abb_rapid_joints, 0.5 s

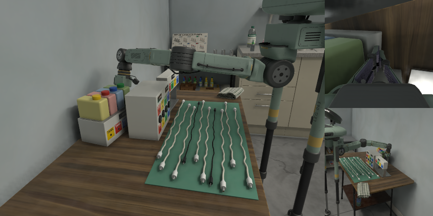R joints 1 101 102 55 -90 -92 -27, 859 -253 834, 17 24 -96, -44 -85 -29, 0. Torso joints 605. Base. Camera 734 810 1229, -7 -92 -37, -99 9 -4
MoveAbsJ [0.8,100.6,102.2,55.0,-89.7,-92.1,-26.6], vmax, fine, tool0;
g_MoveTo 0.0;
Set_torso [605.3];
Set_base [0.0,0.0,0.0];

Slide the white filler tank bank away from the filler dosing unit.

MoveAbsJ [-3.6,100.6,102.7,55.9,-87.3,-91.9,-23.8], vmax, fine, tool0;
g_MoveTo 0.5;
Set_base [0.3,0.5,0.1];
